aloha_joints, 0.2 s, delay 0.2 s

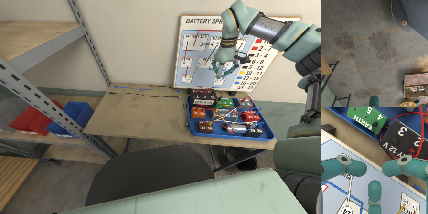R joints 109 51 -98 86 -140 135 87, 518 -403 211, -3 -23 -97, 25 94 -23, 22, tips 0 -20 133, 17 9 133, -16 10 133. L joints 167 79 -116 129 -121 165 -107, 220 383 326, 0 0 -100, 0 -100 0, 142, tips 0 82 147, 71 -41 147, -71 -41 147. Torso joints 350. Base. Head -10 50. Camera 100 -13 530, 63 -11 -77, -17 -99 0
[2.913, 1.385, -2.030, 2.253, -2.112, 2.883, -1.872, 1.00, 0.000, 0.082, 0.147, 0.071, -0.041, 0.147, -0.071, -0.041, 0.147, 1.895, 0.893, -1.707, 1.509, -2.438, 2.359, 1.520, 0.16, 0.000, -0.020, 0.133, 0.017, 0.009, 0.133, -0.016, 0.010, 0.133, 0.350, 0.000, 0.000, 0.000, -0.173, 0.874]

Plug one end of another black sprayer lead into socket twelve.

[2.915, 1.386, -2.030, 2.254, -2.112, 2.885, -1.873, 1.00, 0.000, 0.082, 0.147, 0.071, -0.041, 0.147, -0.071, -0.041, 0.147, 1.875, 0.495, -1.800, 1.325, -2.415, 2.362, 1.648, 0.16, 0.000, -0.020, 0.133, 0.017, 0.009, 0.133, -0.016, 0.010, 0.133, 0.350, 0.000, 0.000, 0.000, -0.173, 0.874]
